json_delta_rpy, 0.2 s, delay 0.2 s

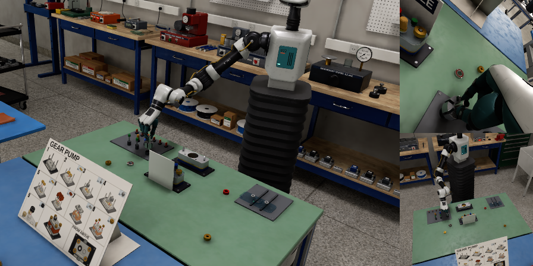R 474 -560 99, 0 0 -100, 92 -39 0, 2, tips 15 35 124, 16 58 125, 7 45 63, -10 42 57, -22 42 51. Base. Camera 2000 6 905, -89 -19 -43, -25 96 9

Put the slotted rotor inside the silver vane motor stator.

{"arm": {"position": {"x": 2.0, "y": 50.8, "z": 20.2}, "rotation": {"roll": -0.1, "pitch": -0.1, "yaw": 1.0}, "grip": 0.00}}
